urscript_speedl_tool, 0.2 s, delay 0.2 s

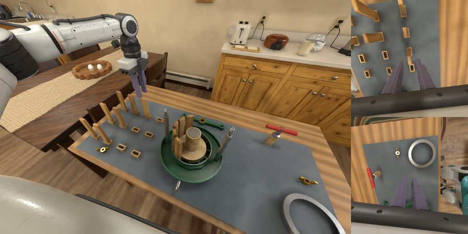R 406 208 118, 0 100 0, -62 0 -79, 12. L -162 335 491, 0 100 0, 39 0 92, 32. Base. Head 17 46. Camera 521, 0 72 70, 100 0 0

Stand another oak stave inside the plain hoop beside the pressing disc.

speedl(in_tool([0.000, 0.000, 0.000, 0.00, 0.00, 0.00]), a=5) # right
rq_move(232) # right
speedl(in_tool([-0.001, -0.001, 0.116, 0.00, 0.00, 0.00]), a=5) # left
rq_move(191) # left
set_base([0.000, 0.000, 0.00])
set_head([0.00, 0.00])
